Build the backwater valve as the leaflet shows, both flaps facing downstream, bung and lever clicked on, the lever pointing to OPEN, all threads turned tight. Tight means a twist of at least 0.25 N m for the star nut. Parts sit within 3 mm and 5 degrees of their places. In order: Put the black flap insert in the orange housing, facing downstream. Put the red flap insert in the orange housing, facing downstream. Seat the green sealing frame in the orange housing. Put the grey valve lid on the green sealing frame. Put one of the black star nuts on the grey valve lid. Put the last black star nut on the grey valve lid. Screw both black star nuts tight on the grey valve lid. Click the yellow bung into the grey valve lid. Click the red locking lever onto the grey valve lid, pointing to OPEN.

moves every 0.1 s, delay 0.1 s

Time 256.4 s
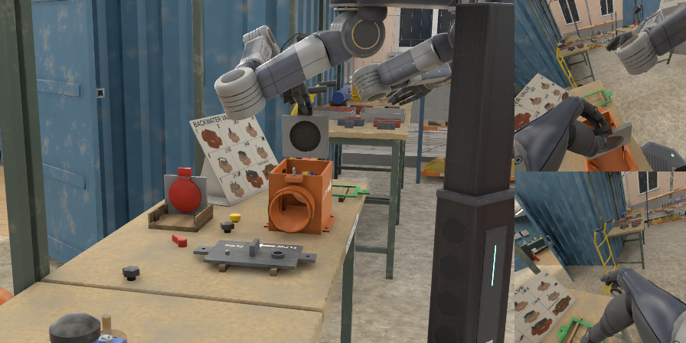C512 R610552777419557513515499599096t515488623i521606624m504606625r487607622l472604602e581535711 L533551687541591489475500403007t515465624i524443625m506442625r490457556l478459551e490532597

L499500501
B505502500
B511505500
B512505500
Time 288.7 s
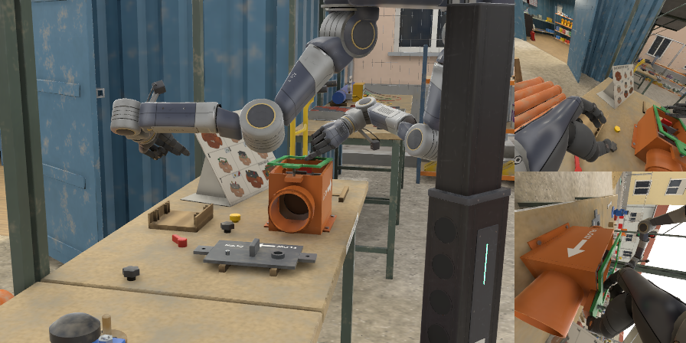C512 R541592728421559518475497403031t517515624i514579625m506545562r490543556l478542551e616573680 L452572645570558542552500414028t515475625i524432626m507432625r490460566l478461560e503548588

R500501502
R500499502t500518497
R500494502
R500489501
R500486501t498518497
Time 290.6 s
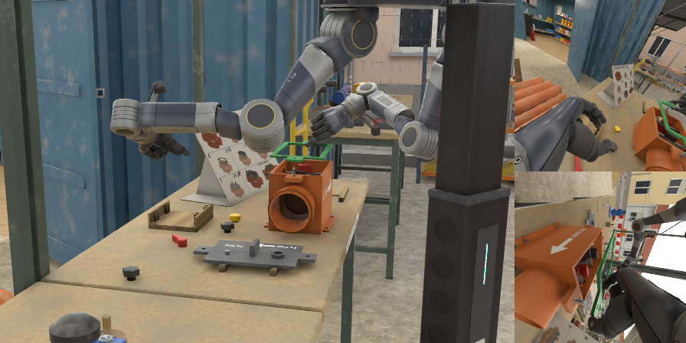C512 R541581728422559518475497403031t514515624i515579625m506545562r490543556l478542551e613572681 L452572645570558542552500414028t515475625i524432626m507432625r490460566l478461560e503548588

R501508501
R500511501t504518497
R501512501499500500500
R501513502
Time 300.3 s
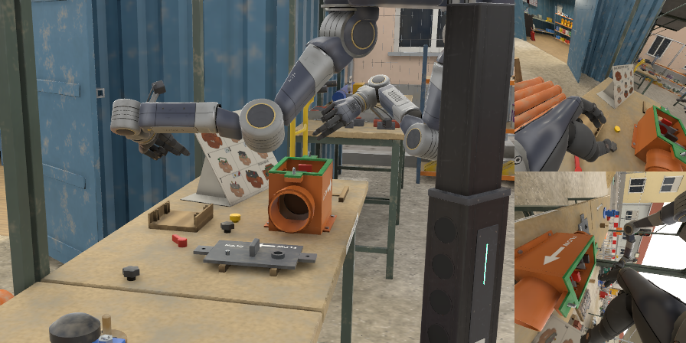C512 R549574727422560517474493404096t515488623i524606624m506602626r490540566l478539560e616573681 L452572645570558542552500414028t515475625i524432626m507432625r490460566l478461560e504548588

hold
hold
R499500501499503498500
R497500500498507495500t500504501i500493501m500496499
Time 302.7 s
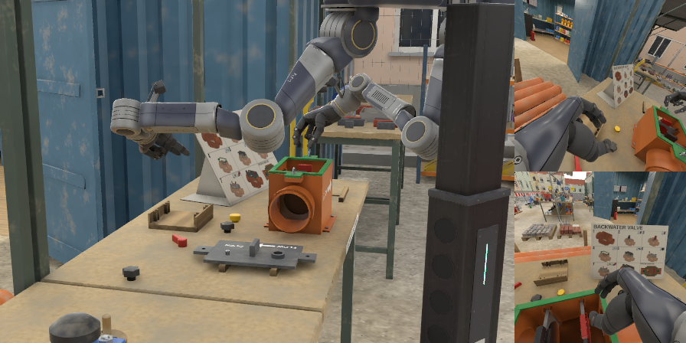C512 R535580719457582462433499574031t515524624i524570625m507570625r490540566l479539560e609566657 L452572645570558542552500414028t515475625i524432626m507432625r490460566l478461560e504548588

R500502501498504502500
hold
hold
hold
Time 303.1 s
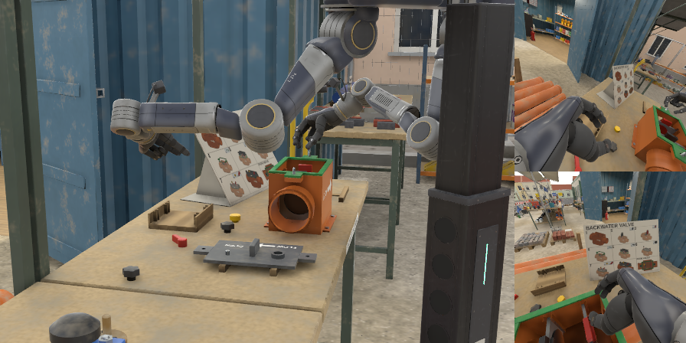C512 R535581719451579462439500579032t515523624i524570625m507570625r490540566l479539560e611566654 L452572645570558542552500414028t515475625i524432626m507432625r490460566l478461560e504548588

B499501503
B498503511
B495506523
B492509536
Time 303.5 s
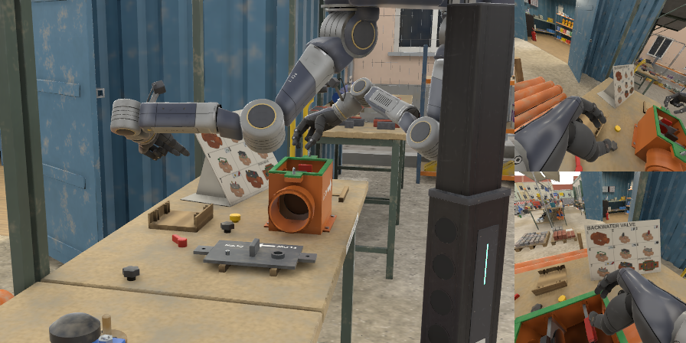C512 R532581717452579461437500578032t515523624i524570625m507570625r490540566l479539560e610566653 L452572641569558544554499416028t515475625i524432626m507432625r490460566l478461560e505548582

B490511546
B488513555
B485515563
B483517569
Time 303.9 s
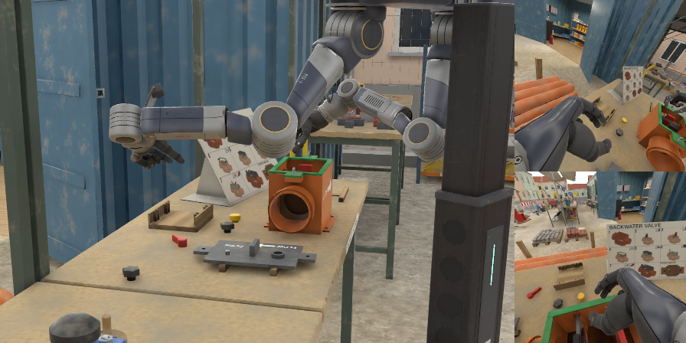C512 R521581701457578455427500569032t515523624i524570625m507570625r490540566l479539560e607566648 L451572616563558552564499423028t515475625i524432626m507432625r490460566l478461560e510548566

B483518572
B484518574
B484518574
B484518572
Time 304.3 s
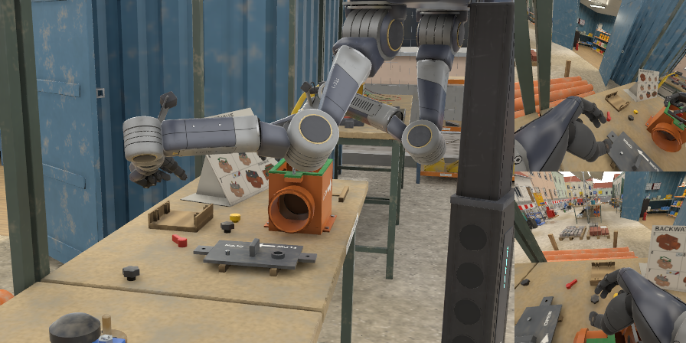C512 R506581665470579446412500548032t515523624i524570625m507570625r490540566l479539560e602566634 L459573564548558566581499442028t515475625i524432626m507432625r490460566l478461560e532548528

B485516568
B486515562
B488513554
B490511544
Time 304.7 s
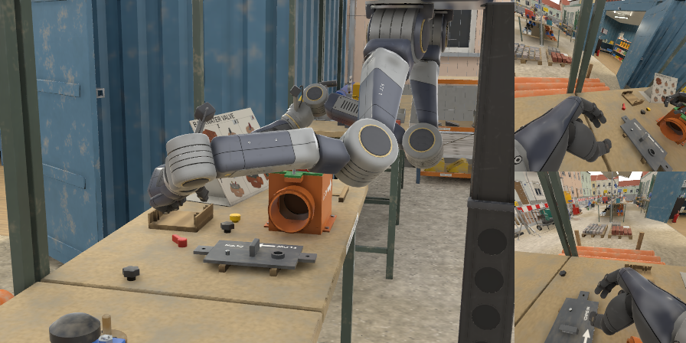C512 R500581637481579442405500532032t515523624i524570625m507570625r490540566l479539560e601566626 L473573530535558574591499458028t515475625i524432626m507432625r490460566l478461560e548548511

B493508533
R499500502 B496505521
B498502510
hold
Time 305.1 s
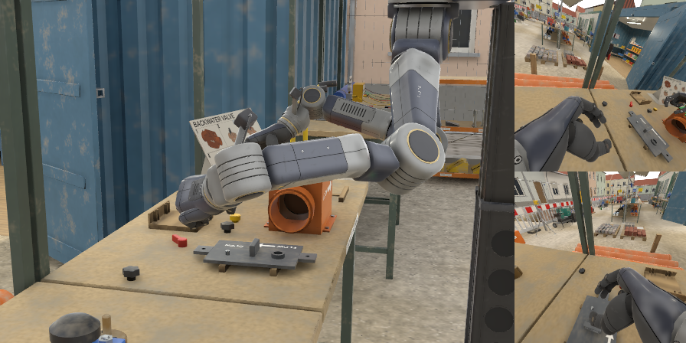C512 R500581621487579440402500521032t515523624i524570625m507570625r490540566l479539560e600566621 L484573511527557577595500468028t515475625i524432626m507432625r490460566l478461560e561548500

hold
hold
hold
hold
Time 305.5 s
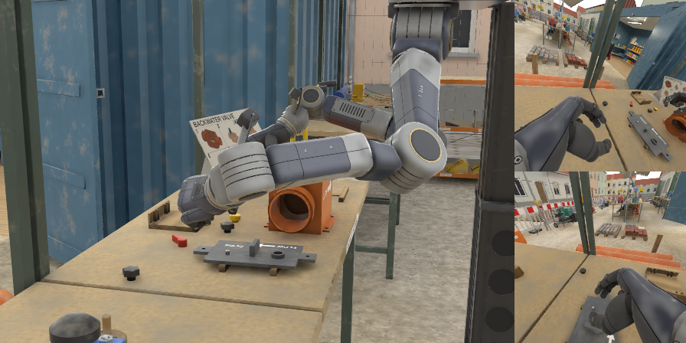C512 R499581621487579440402500521032t515523624i524570625m507570625r490540566l479539560e600566620 L484573511526558577595499468028t515475625i524432626m507432625r490460566l478461560e561548500

hold
hold
hold
R502506502
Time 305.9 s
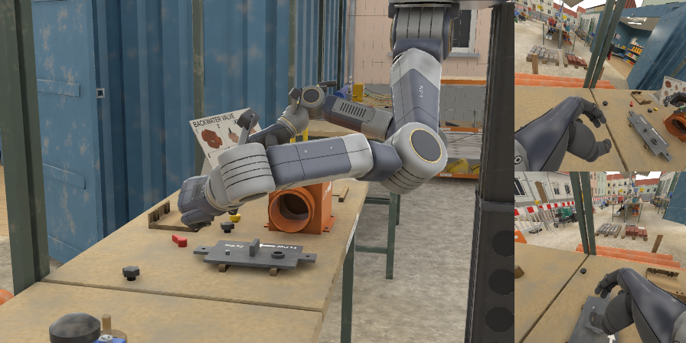C512 R499581620487579440402500521032t515523624i524570625m507570625r490540566l479539560e600566620 L484573511526558577595499468028t515475625i524432626m507432625r490460566l478461560e561548500

R502514502
R502526502
R502537503500501500500e511503506
R503545504e507496493
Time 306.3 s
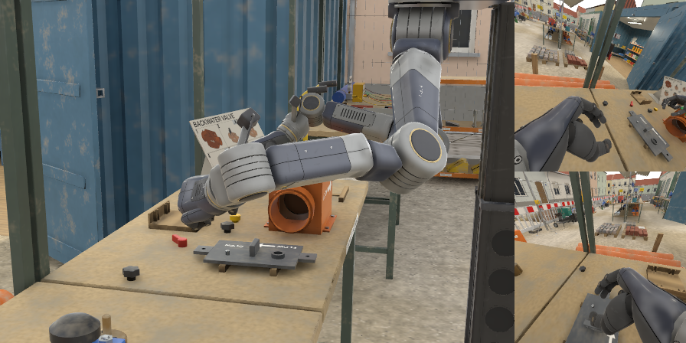C512 R500588621487579440402500521032t515523624i524570625m507570625r490540566l479539560e603567623 L484573511526558577595499468028t515475625i524432626m507432625r490460566l478461560e561548500

R503548504e499490482
R503541502e493488480
R502531502e490489483
R502519502e491492488
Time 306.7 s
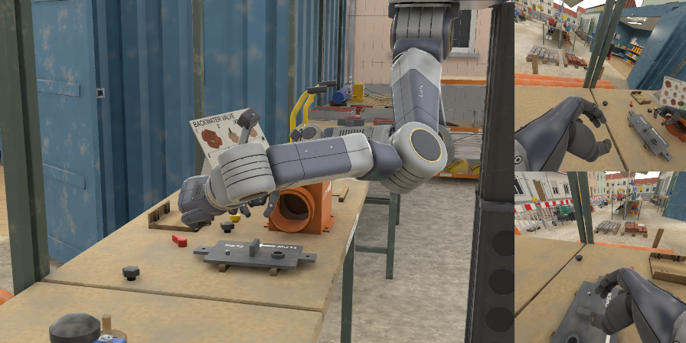C512 R500607622487579439402500521032t515523624i524570625m507570625r490540566l479539560e603564617 L484573511526558577595499468028t515475625i524432626m507432625r490460566l478461560e561548500

R502510502e494495493
hold
hold
hold
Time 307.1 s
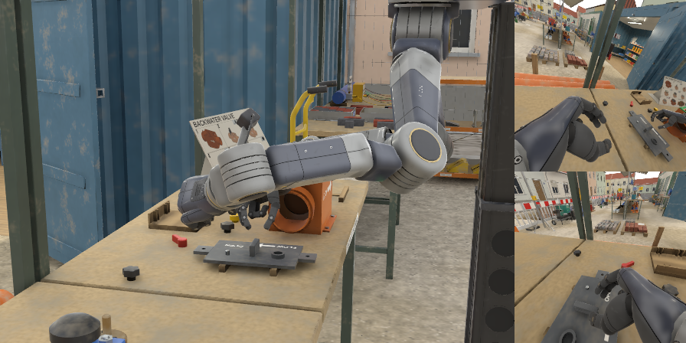C512 R501613623487579440402500522032t515523624i524570625m507570625r490540566l479539560e600562614 L484573511526558577595499468028t515475625i524432626m507432625r490460566l478461560e561548500

hold
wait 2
R502498500
R503498500
hold
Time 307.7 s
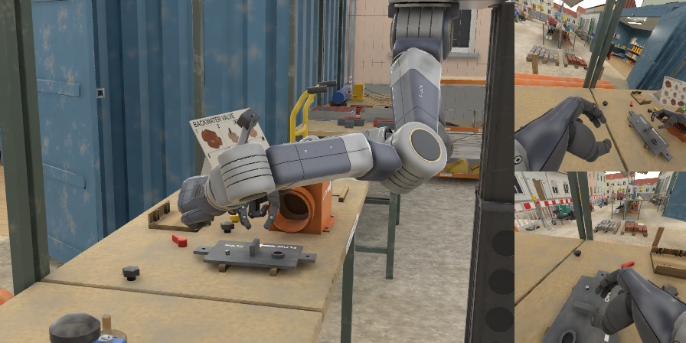C512 R501613622487579440402500522032t515523624i524570625m507570625r490540566l479539560e601561614 L484573511526558577595499468028t515475625i524432626m507432625r490460566l478461560e561548500

hold
hold
R500503498
R499507495
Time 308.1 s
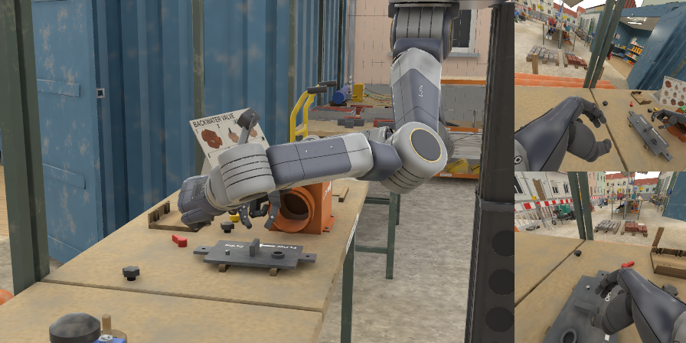C512 R501613622487579440402500522032t515523624i524570625m507570625r490540566l479539560e601561614 L484573511526558577595499468028t515475625i524432626m507432625r490460566l478461560e561548500

R498513492
R498517490500499501500
R499517491
R499515494t500504500i500496500m500496500
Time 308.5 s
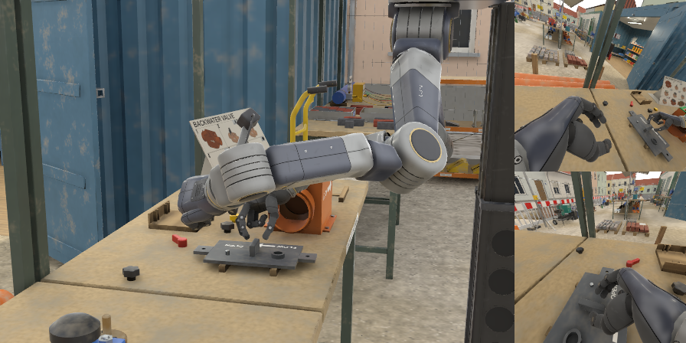C512 R500619618487579440402500520032t515523624i524570625m507570625r490540566l479539560e601562615 L484573511526558577595499468028t515475625i524432626m507432625r490460566l478461560e561548500

R500511497500500500500t500505500i500495500
R501506499i500495500m500496500
R501502499t500504500i500495500m500495500
R501500500t500504500i500495500
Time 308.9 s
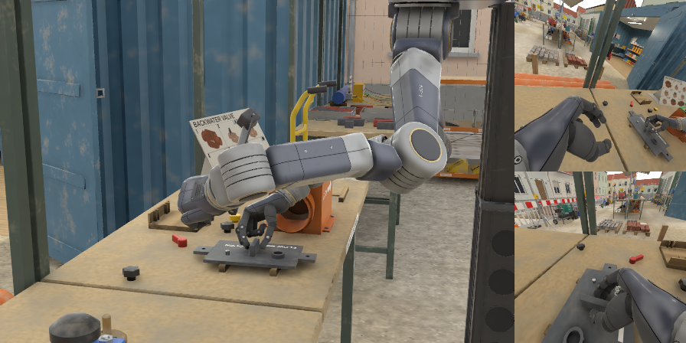C512 R499624617487579440402500520023t515528624i524565625m507566625r490540566l479539560e600563616 L484573511526558577595499468028t515475625i524432626m507432625r490460566l478461560e561548500

Ri500495500m500495500
Rt500504500i500494500m500495500
Rt500504500i500495500m500495500
Rt500504500i500498500m500495500
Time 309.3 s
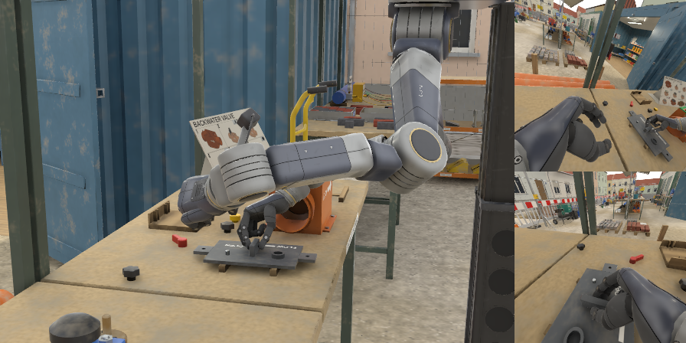C512 R499624616487579440402500520013t515532624i524560626m507560625r490540566l479539560e600563616 L484573511526558577595499468028t515475625i524432626m507432625r490460566l478461560e561548500

Rt500502499i500497499m500499499
Rt501510497i499494498m499496498r500500498l500500498
Rt502518494i498491497m499493496r500500497
Rt502520493i498490496m499492496r500500497l501500497
R501498501t502520493i498489496m500491496r500500497
R501495501r500500497l501501497
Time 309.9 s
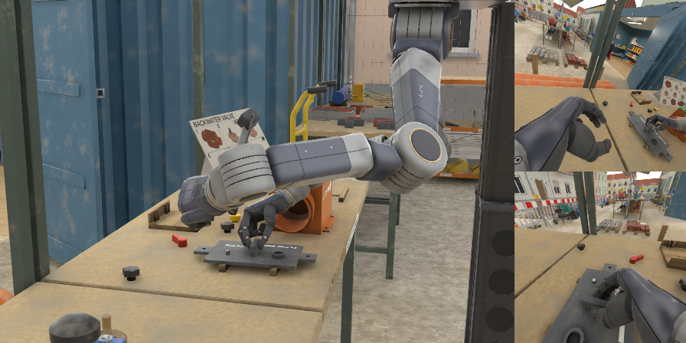C512 R499624616487579440402500520009t515534624i524558626m506558625r490540564l479539558e600563616 L484573511526558577595499468028t515475625i524432626m507432625r490460566l478461560e561548500

R501489501r500500497
R501483501m499491496r500500497l500500498
R502477501r500500497l500500498
R502474500
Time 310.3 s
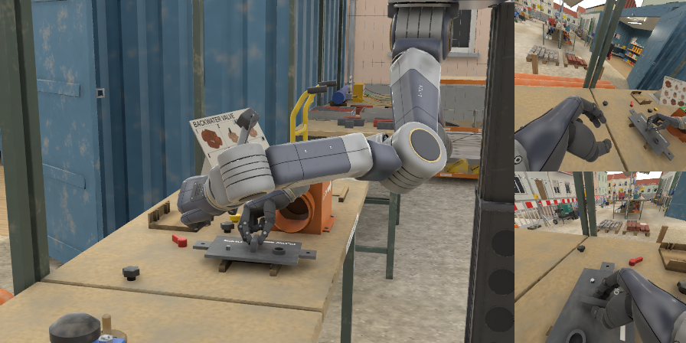C512 R499620617487579440402500520009t514534624i524557625m507558625r490540560l479540555e600562614 L484573511526558577595499468028t515475625i524432626m507432625r490460566l478461560e561548500

R501480500r500501498l500501498
R501487501
R501493502
Rt504520493r500501499l500501499
